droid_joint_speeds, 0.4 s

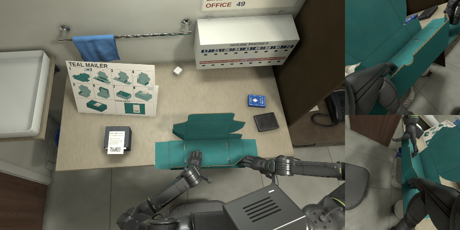R joints 71 69 -124 125 35 -32 27, 301 -223 841, -12 -17 -98, 55 81 -21, 81, tips 13 -32 89, 17 110 90, 4 110 91, -10 110 88, -26 105 70. L joints 6 30 -55 115 2 -66 52, 346 45 806, -11 -10 -99, -97 24 8, 81, tips 12 31 89, 17 -110 90, 3 -113 89, -11 -110 89, -26 -105 70. Torso joints 815. Base. Camera 110 182 2052, 39 -2 -92, -7 -100 -1

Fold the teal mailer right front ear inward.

[0.21, -0.39, -0.04, -0.30, 0.75, 0.11, -0.80, 0.00, 0.000, 0.000, 0.000, 0.000, 0.000, 0.000, -0.002, 0.003, -0.003, -0.001, 0.003, -0.001, 0.000, 0.000, 0.000, 0.00, 0.00, 0.00, 0.01, 0.00, -0.01, 0.00, 0.00, 0.000, 0.000, 0.000, 0.000, 0.000, 0.000, 0.000, 0.004, 0.001, 0.002, -0.003, 0.000, 0.000, 0.000, 0.000, -0.003, 0.000, 0.000, 0.000]
